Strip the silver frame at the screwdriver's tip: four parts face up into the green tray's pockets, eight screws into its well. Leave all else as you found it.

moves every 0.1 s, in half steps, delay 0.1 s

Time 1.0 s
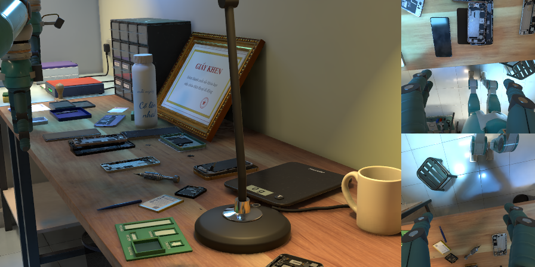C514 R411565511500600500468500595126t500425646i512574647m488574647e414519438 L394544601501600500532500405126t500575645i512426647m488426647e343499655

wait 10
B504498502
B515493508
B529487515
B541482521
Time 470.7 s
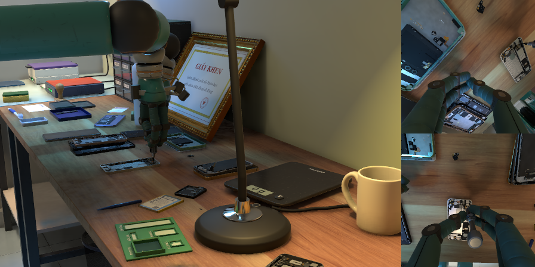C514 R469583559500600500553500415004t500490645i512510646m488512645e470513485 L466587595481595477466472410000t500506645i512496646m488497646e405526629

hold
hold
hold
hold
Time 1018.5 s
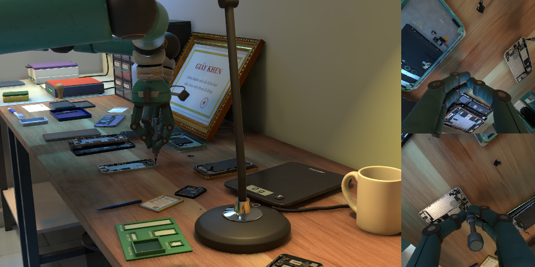C514 R469583557500600500600500507003t500491645i512509646m488513645e470507484 L466587595481595477466472410000t500506645i512496646m488497646e405526629

R497504496498390500500
R497504496500390500500e500502498
R499504496500390500500
R499504496498390500500
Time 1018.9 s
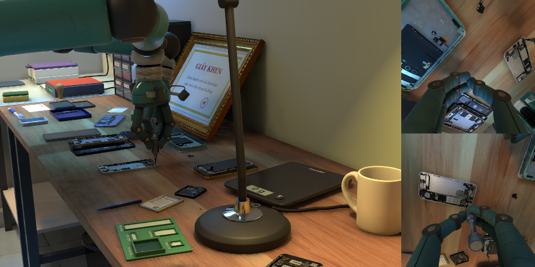C514 R469583556500600500572500570003t500491645i512509646m488513645e470508483 L466587595481595477467472410000t500506645i512496646m488497646e405526629

R499504496498390500500e500502500
R501504496498398500500
R501504496500436500500
R500504498500476502500
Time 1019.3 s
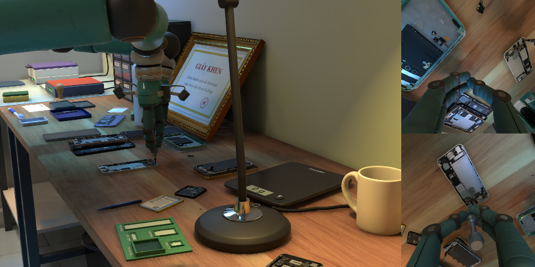C514 R469583556501600500495500600003t500491645i512509646m488513645e470508483 L466587595481595477467472410000t500506645i512496646m488497646e405526628

hold
hold
hold
hold
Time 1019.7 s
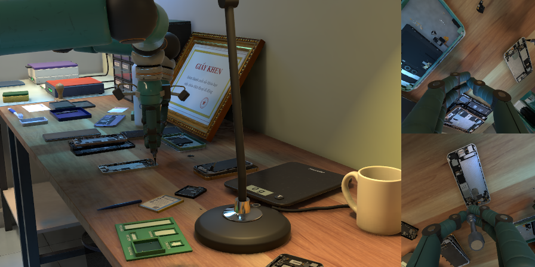C514 R469583555500600500490500600003t500491645i512509646m488513645e470508483 L466587595481595477467472410000t500506645i512496646m488497646e405526628

hold
hold
hold
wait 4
R502504498498468500500
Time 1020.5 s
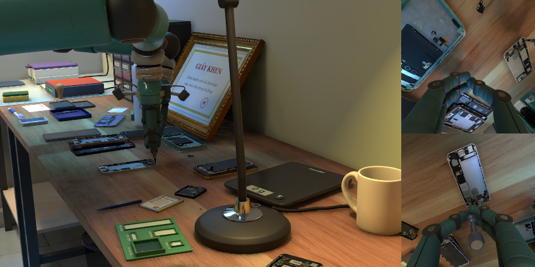C514 R469583555500600500490500600003t500491645i512509646m488513645e470508483 L466587595481595477466472410000t500506645i512496646m488497646e405526628

R502504498498436500500
R502504498500412500500e500500500
R503504495500398500500
R504504497498392500500
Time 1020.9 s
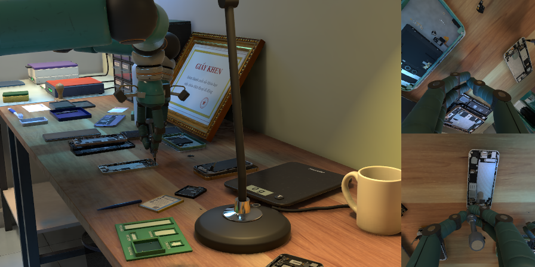C514 R470583555500600500436500577003t500491645i512509646m488513645e470509482 L466587595481595477466472410000t500506645i512496646m488497646e405526628

R504504497498390500500
R504504499500390500500e500500502
R504504499500390500500
R504504501498390500500
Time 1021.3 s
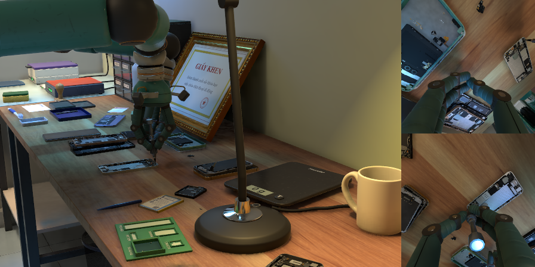C514 R470583555500600500400500508003t500491645i512509646m488513645e470509482 L466587595481595477466472410000t500506645i512496646m488497646e405526628

R504504501498390500500
R502504502498390500500e500504502
R502504502500390500500
R500504502500390500500e500502502
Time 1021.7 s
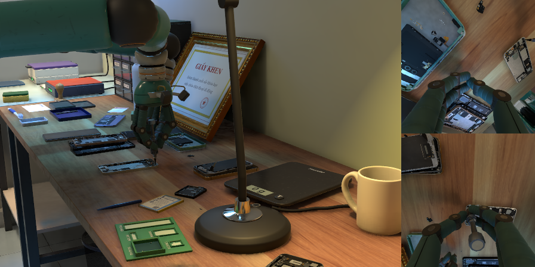C514 R471583556500600500425500433003t500491645i512509646m488513645e470510482 L466587595481595477466472410000t500506645i512496646m488497646e405526628

R500504502498396500500
R500504502498434500500
R500504500500476500500
R500504498500496500500
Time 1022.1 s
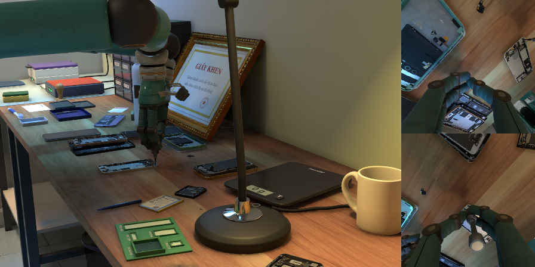C514 R471583556500600500466500406003t500491645i512509646m488513645e470511483 L466587595481595477466472410000t500506645i512496646m488497646e405526629

hold
hold
hold
hold
hold
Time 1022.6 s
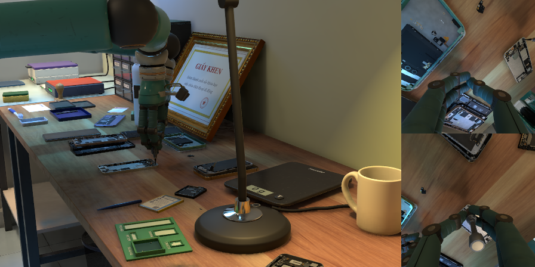C514 R471583556500600500466500406003t500491645i512509646m488513645e470511483 L466587595481595477467472410000t500506645i512496646m488497646e405526629

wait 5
R500500500
R500496500
R500496500
Rt500515493i500494498m500482492
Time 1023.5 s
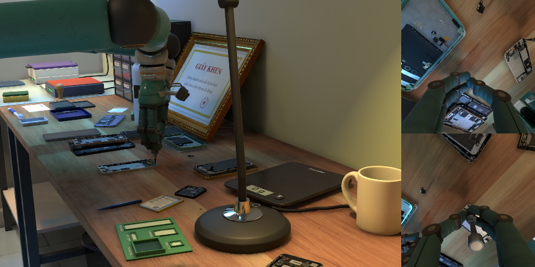C514 R471583556500600500466500406003t500491645i512509646m488513645e470511483 L466587595481595477467472410000t500506645i512496646m488497646e405526629

R500498500t500514494i500495498m500483493
hold
R500500500t500514493
R500502500
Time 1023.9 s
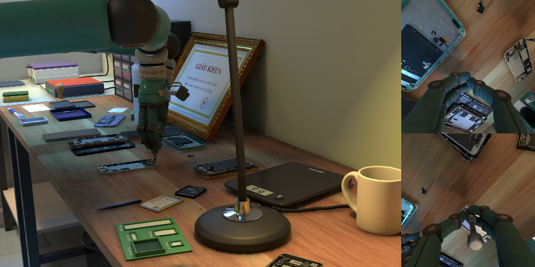C514 R471583556500600500466500406004t500490645i512509646m488513646e470510483 L466587595481595477466472410000t500506645i512496646m488497646e405526629

R500504500
R500506500
hold
R500506500t500515492i500493497m500482492
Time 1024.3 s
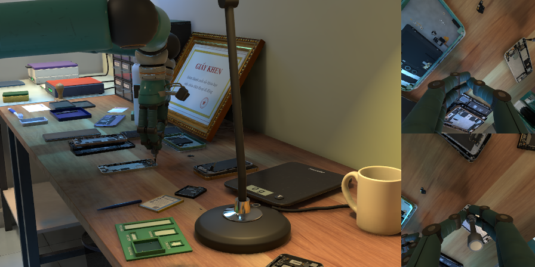C514 R471583556500600500466500406004t500490645i512509646m488513646e470511483 L466587595481595477466472410000t500506645i512496646m488497646e405526629

Rt500518491i500491496m500480491
Rt500520490i500490496m500479490
Rt500521489i500489495m500478489
hold
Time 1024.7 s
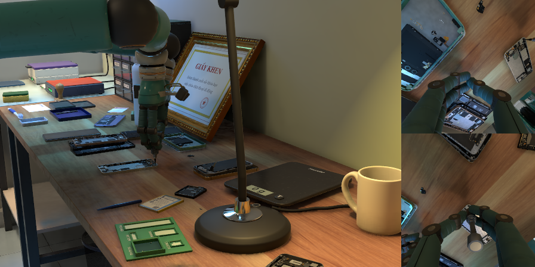C514 R471583556500600500466500406003t500491645i512509646m488513645e470511483 L466587595481595477467472410000t500506645i512496646m488497646e405526629

Rt500520489
hold
hold
hold
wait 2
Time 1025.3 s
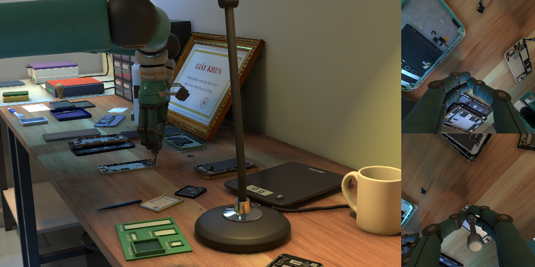C514 R471583556500600500466500406003t500491645i512509646m488513645e470511483 L466587595481595477466472410000t500506645i512496646m488497646e405526629

hold
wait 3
R500500500
R500498500
R500498500
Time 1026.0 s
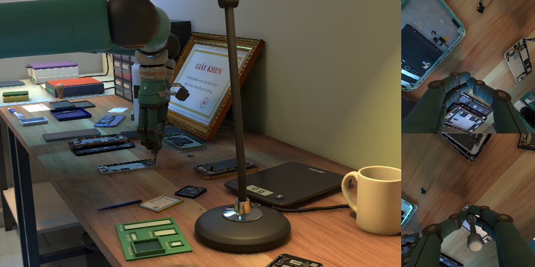C514 R471583556500600500466500406003t500491645i512509646m488513645e470511483 L466587595481595477466472410000t500506645i512496646m488497646e405526629

Rt500515493i500494498m500482492
R498500498t500514493i500495498m500483492
R500502498
R500504500m500483493
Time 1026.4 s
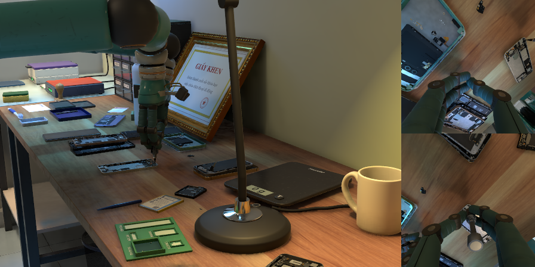C514 R471583556500600500466500406004t500490645i512509646m488513645e470511482 L466587595481595477466472410000t500506645i512496646m488497646e405526629

R500504500
R500504500
Rt500517492i500492497m500481492
Rt500519490i500491496m500480490
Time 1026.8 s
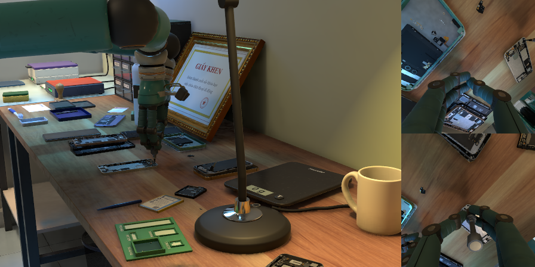C514 R471583556500600500466500406004t500490645i512509646m488513645e470511483 L466587595481595477466472410000t500506645i512496646m488497646e405526629

Rt500521489i500489496m500478490
R500504500
hold
hold
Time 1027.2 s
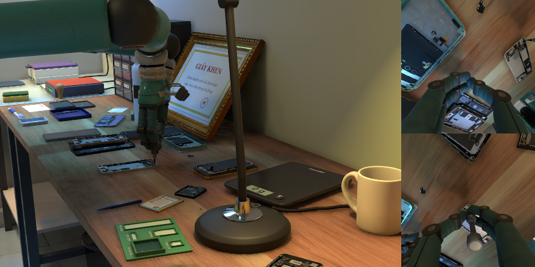C514 R471583556500600500466500406003t500491645i512509646m488513645e470511483 L466587595481595477467472410000t500506645i512496646m488497646e405526629

hold
hold
hold
hold
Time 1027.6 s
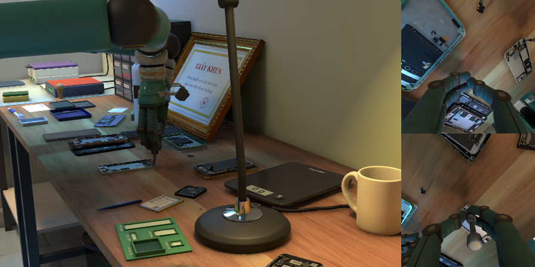C514 R471583556500600500466500406003t500491645i512509646m488513645e470511483 L466587595481595477466472410000t500506645i512496646m488497646e405526629

hold
hold
hold
R500500500
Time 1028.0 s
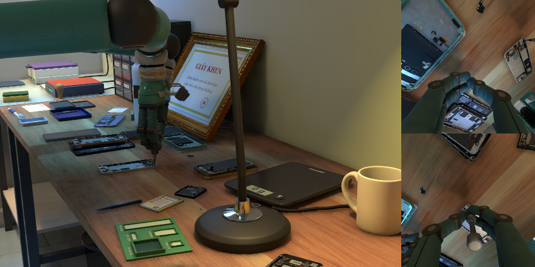C514 R471583556500600500466500406003t500491645i512509646m488513645e470511483 L466587595481595477466472410000t500506645i512496646m488497646e405526629

R500498500
hold
Rt500515492i500494497m500482492
R500500502t500514493m500483492
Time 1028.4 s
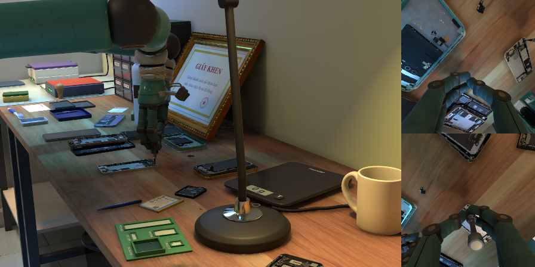C514 R471583556500600500466500406003t500491645i512509646m488513645e470511483 L466587595481595477466472410000t500506645i512496646m488497646e405526629

R500502502
R500504500i500494498m500483493
hold
R500504500t500516492m500482492
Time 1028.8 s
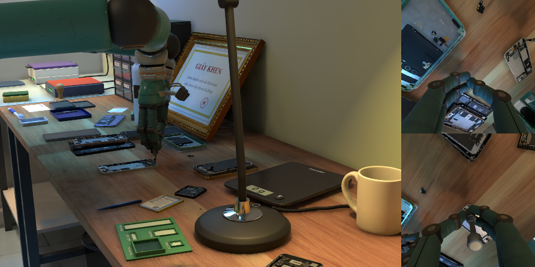C514 R471583556500600500466500406004t500490645i512509646m488513645e470511483 L466587595481595477466472410000t500506645i512496646m488497646e405526629

Rt500518491i500491496m500481491
Rt500520489i500490495m500479490
Rt500521489i500489495m500478490
hold
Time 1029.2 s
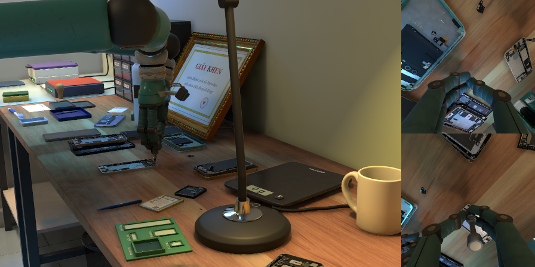C514 R471583556500600500466500406003t500491645i512509646m488513645e470511483 L466587595481595477467472410000t500506645i512496646m488497646e405526629

hold
hold
hold
hold
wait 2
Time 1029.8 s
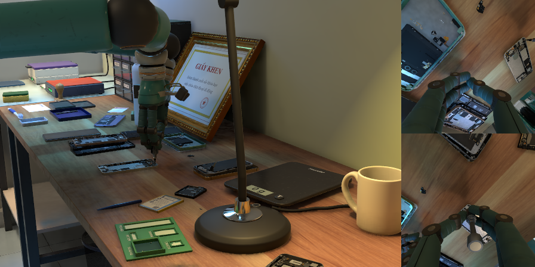C514 R471583556500600500466500406003t500491645i512509646m488513645e470511483 L466587595481595477466472410000t500506645i512496646m488497646e405526629

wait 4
R500502498
R500500498
R500498500
R500496500t500515493i500494498m500482492
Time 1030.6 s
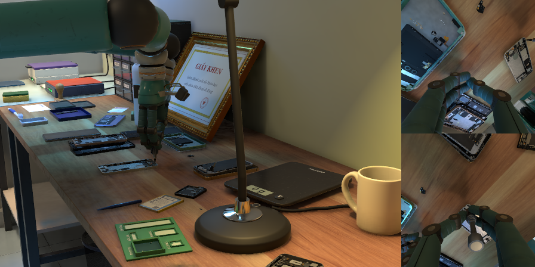C514 R471583556500600500466500406003t500491645i512509646m488513645e470511483 L466587595481595477467472410000t500506645i512496646m488497646e405526629

R500492500t500514493i500495498m500483492
R500488500e498484502
R500486500500506500500e498482502
R500490500500542500500
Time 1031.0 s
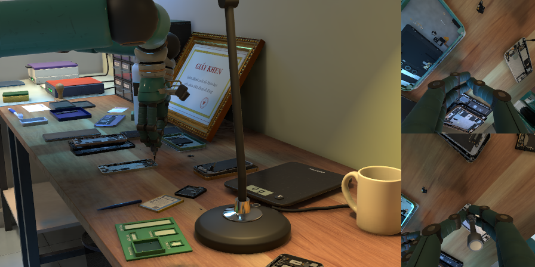C514 R471581556500600500464500407004t500490645i512509646m488513645e470508483 L466587595481595477466472410000t500506645i512496646m488497646e405526628

R499498496500580500500
R501498496500600500500
R499500496500604500500t500517492i500492497m500481492
R498500498500604500500t500519490i500491496m500480490e500494498
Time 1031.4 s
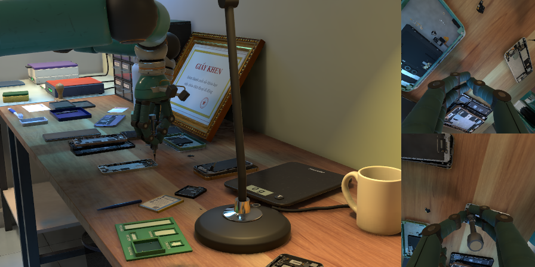C514 R471581555500600500414500448004t500490645i512509646m488513645e470509482 L466587595481595477466472410000t500506645i512496646m488497646e405526628

R498500498500602500500t500521488i500489495m500478489
R498500498500604500500t500521489
R498500498500604500500e499494496
R498500498500604500500
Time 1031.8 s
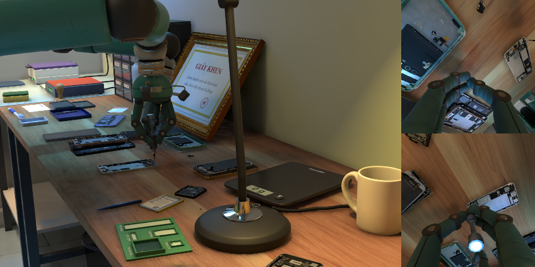C514 R470581555500600500401500512003t500491645i512509646m488513645e470508482 L466587595481595477466472410000t500506645i512496646m488497646e405526629

R496498501500604500500
R496500501500604500500e500496498
R496500501502602500500
R498500500500604500500e499490504
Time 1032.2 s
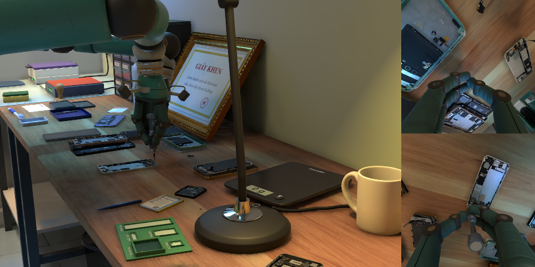C514 R469581555500600500444500583003t500491645i512509646m488513645e470507482 L466587595481595477467472410000t500506645i512496646m488497646e405526628

R498500500500604500500
R496500503500604500500
R496500503500596500500
R498500502500560500500
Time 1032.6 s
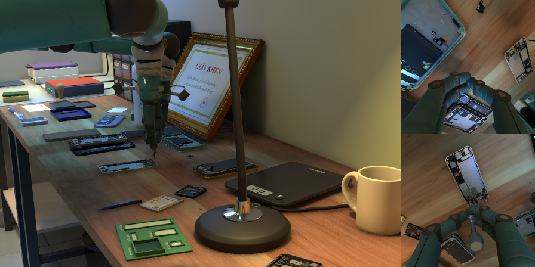C514 R469581555500600499516501599003t500491645i512509646m488513645e470506482 L466587595481595477467472410000t500506645i512496646m488497646e405526628

R500500502502522500500
Rt500518491i500491497m500480491
R500498500500500500500t500514494i500495498m500483493
hold
Rt500514493
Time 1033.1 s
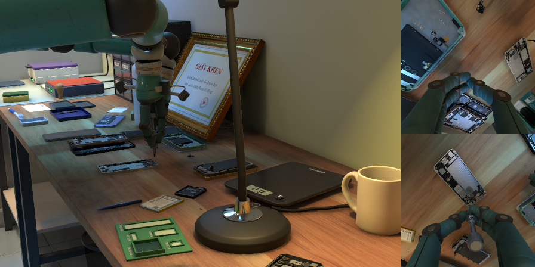C514 R469581555500600500525500597004t500490645i512509646m488513645e470506482 L466587595481595477466472410000t500506645i512496646m488497646e405526628

hold
hold
hold
hold
hold
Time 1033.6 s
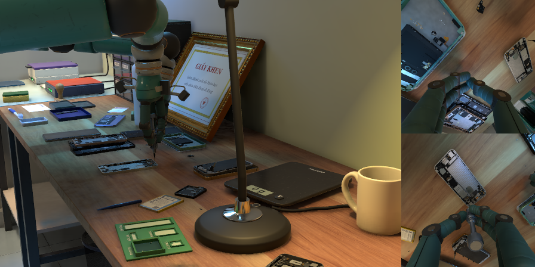C514 R469580555500600500525500597004t500490645i512509646m488513646e470506482 L466587595481595477467472410000t500506645i512496646m488497646e405526628

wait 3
R500500502500544500500e499490504
R500500502500586500500
R500500502500604500500t500515492i500493497m500482492
R500502502500606500500t500518491i500491496m500480491
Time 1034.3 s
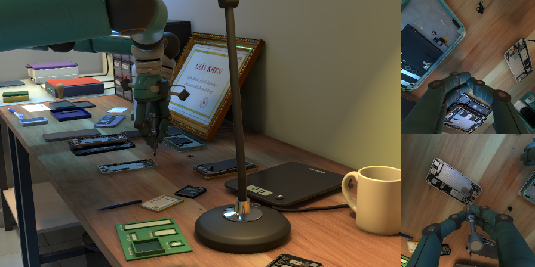C514 R469581556500600500568500573004t500490645i512509646m488513646e470505483 L466587595481595477467472410000t500506645i512496646m488497646e405526628

R501500504500606500500t500520490i500490496m500479490e499492506
R503500504500604500500t500521489i500489495m500478489
R503498504502604500500
R502500502502606500500
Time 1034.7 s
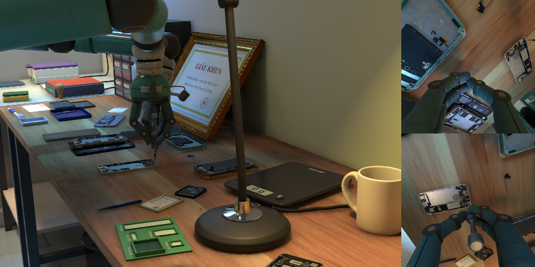C514 R469581557500600500600500504003t500491645i512509646m488513646e469504484 L466587595481595477466472410000t500506645i512496646m488497646e405526628

R502500500500606500500e499492504
R504500501500606500500
R504498501500606500500
R502500500500598500500
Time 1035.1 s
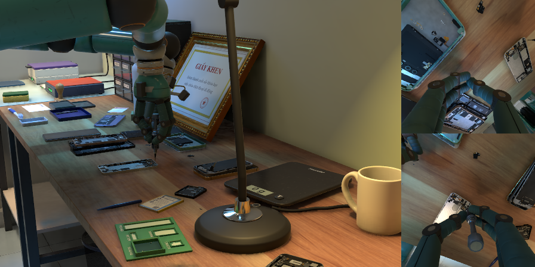C514 R470581557500600500574500433003t500491645i512509646m488513646e469503485 L466587595481595477467472410000t500506645i512496646m488497646e405526628

R502506500500562500500e499494504
R500512500
R500512500t500518490i500491496m500480490
R500512500t500514493i500494498m500483492
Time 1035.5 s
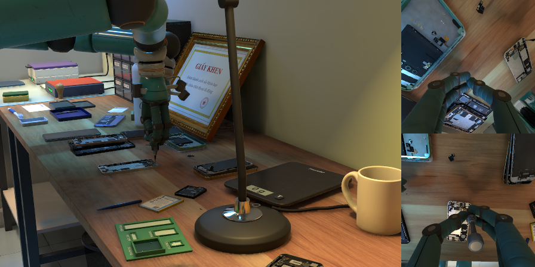C514 R470582557500600500553500415003t500491645i512509646m488513646e469502485 L466587595481595477467472410000t500506645i512496646m488497646e405526628

R500506500
R500504500
R500504500
R500504500
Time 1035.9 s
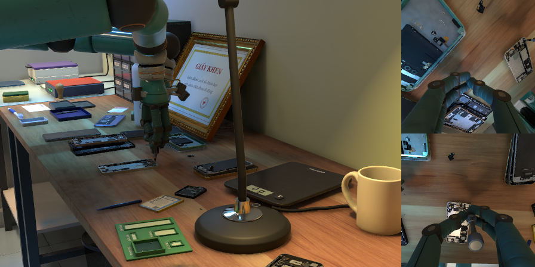C514 R470583557500600500553500415004t500490645i512509646m488513645e469503485 L466587595481595477466472410000t500506645i512496646m488497646e405526628

Rt500515493i500493497m500482492
Rt500517491i500491496m500480491
Rt500520489i500490495m500479490
Rt500521489i500489495m500478490
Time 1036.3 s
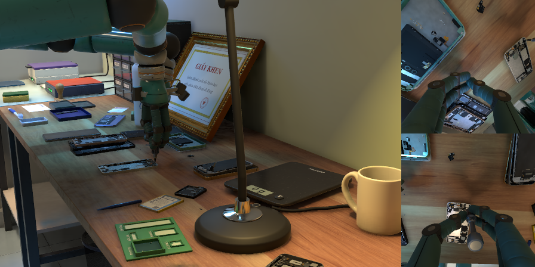C514 R470583557500600500553500415003t500491645i512509646m488513645e469503485 L466587595481595477466472410000t500506645i512496646m488497646e405526628

hold
Rt500520489
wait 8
R500502500
R500498500
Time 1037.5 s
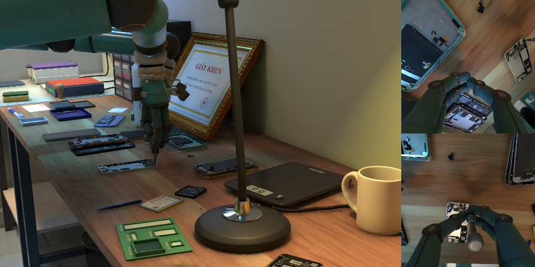C514 R470583557500600500553500415003t500491645i512509646m488513645e469503485 L466587595481595477467472410000t500506645i512496646m488497646e405526628

hold
R500498498t500518491i500491497m500480491
R500500498t500514493i500495498m500483492
R500504500
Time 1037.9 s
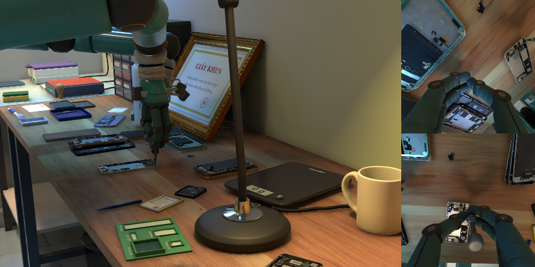C514 R470583556500600500553500415003t500491645i512509646m488513645e469503485 L466587595481595477467472410000t500506645i512496646m488497646e405526628

hold
R500504500i500494498
Rt500516492i500492497m500481492
Rt500519491i500490496m500480491
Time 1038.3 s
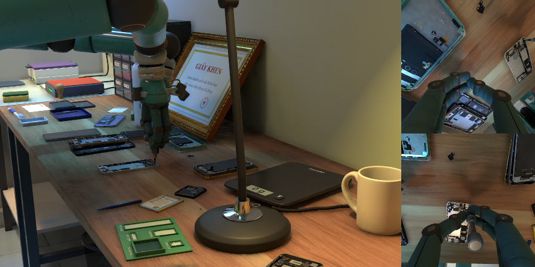C514 R470583557500600500553500415004t500490645i512509646m488513645e469504485 L466587595481595477466472410000t500506645i512496646m488497646e405526628

Rt500521489i500489495m500478490
hold
hold
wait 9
R500504500500472500500
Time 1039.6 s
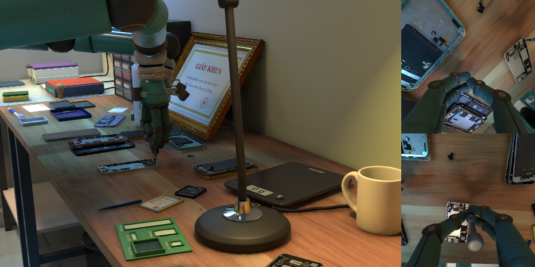C514 R470583557500600500553500415003t500491645i512509646m488513645e469504485 L466587595481595477466472410000t500506645i512496646m488497646e405526628

R498504500500440500500
R498504500500416500500
R498504500500404500500e500502502
R498504498500396500500
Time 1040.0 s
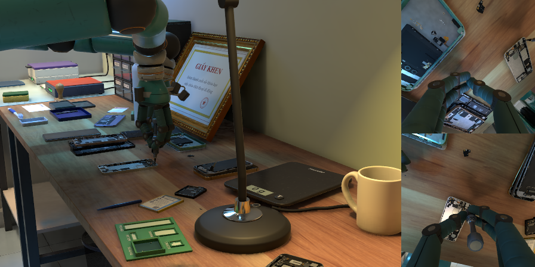C514 R470583557500600500585500447003t500491645i512509646m488513645e469505485 L466587595481595477466472410000t500506645i512496646m488497646e405526628

R496504499500396500500
R498504498500396500500
R497504496500396500500e501506496
R497504496498394500500
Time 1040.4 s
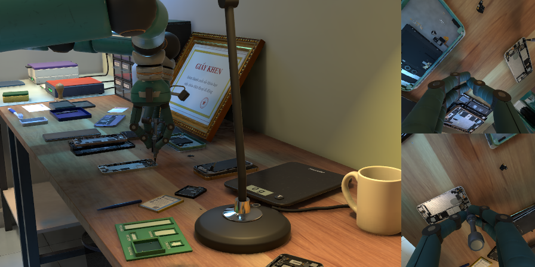C514 R469583557500600500598500520003t500491645i512509646m488513645e470506484 L466587595481595477466472410000t500506645i512496646m488497646e405526628

R497504496498402498500
R500504498500438500500e500500500
R500504498500476500500
hold
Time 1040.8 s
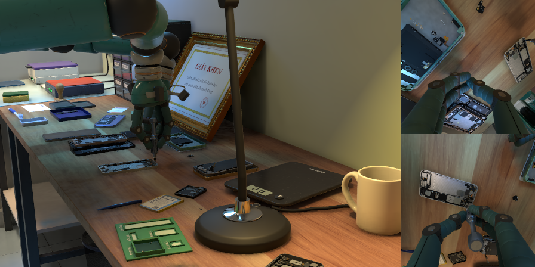C514 R469583556500600500572500569003t500491645i512509646m488513645e470506484 L466587595481595477466472410000t500506645i512496646m488497646e405526629

hold
hold
hold
hold
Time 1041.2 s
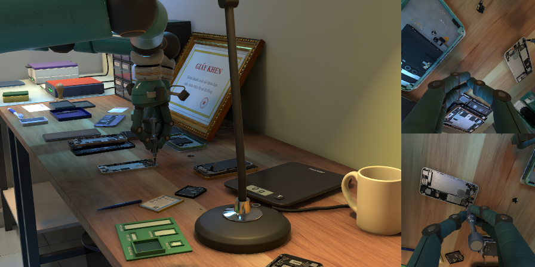C514 R469583556500600500572500569003t500491645i512509646m488513645e470506484 L466587595481595477467472410000t500506645i512496646m488497646e405526629

hold
hold
hold
hold
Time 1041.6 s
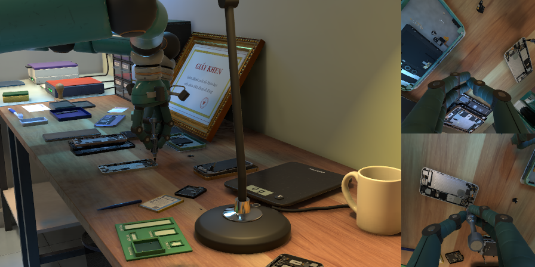C514 R469583556500600500572500569003t500491645i512509646m488513645e470506484 L466587595481595477467472410000t500506645i512496646m488497646e405526629

hold
hold
R500504498500494500500
R500504498500470500500
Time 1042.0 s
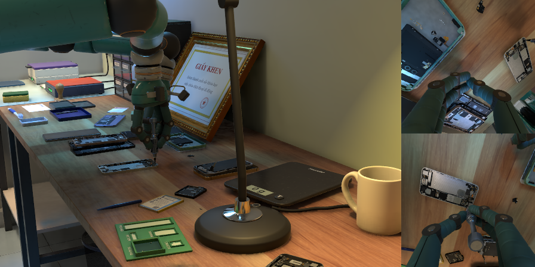C514 R469583556500600500572500569003t500491645i512509646m488513645e470506484 L466587595481595477466472410000t500506645i512496646m488497646e405526629

R502504498500442500500
R501504496498418500500
R501504496498402500500e500500498
R501504496500396502500
